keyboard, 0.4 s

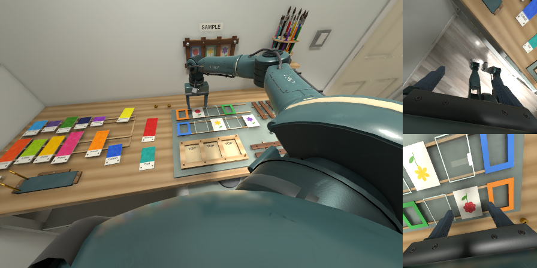R -22 429 591, 0 100 0, -99 0 -16, 78. L -387 228 -9, 0 100 0, 76 0 64, 110. Base. Head -40 48. Camera 1357, 0 74 67, 100 0 0

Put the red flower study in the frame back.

R> d3 f32 w3 j1
